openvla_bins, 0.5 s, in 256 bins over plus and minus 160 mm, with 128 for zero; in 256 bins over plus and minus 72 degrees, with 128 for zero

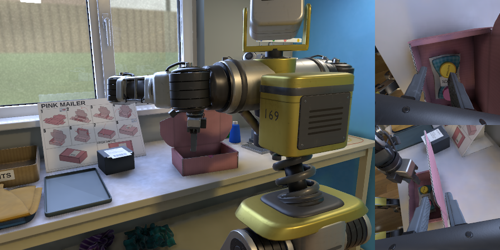R 136 -123 1193, -65 76 -6, -32 -20 93, 28. L 24 82 1079, -2 96 29, 8 -28 96, 39. Base. Camera 420, -2 -98 -22

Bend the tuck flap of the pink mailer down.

111 148 127 128 128 128 42 117 147 101 136 169 144 66 128 128 128
